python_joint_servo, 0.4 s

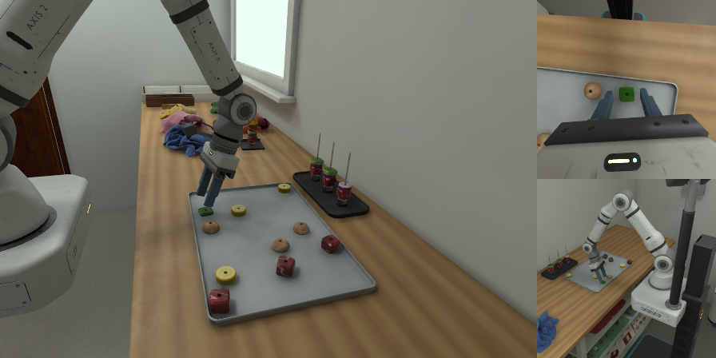R joints -15 33 118 2 50 3, 424 103 51, -37 -6 -93, -17 99 0, 48. Torso joints 543. Base. Camera 334 -575 412, 31 85 -42, 94 -33 4
arm.servo_j([-0.255, 0.584, 2.066, 0.043, 0.871, 0.049])
arm.gripper.move(0.048)
torso.move(0.543)
base.move(0.000, 0.000, 0.000)

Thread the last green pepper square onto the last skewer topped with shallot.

arm.servo_j([-0.254, 0.624, 2.065, 0.043, 0.834, 0.043])
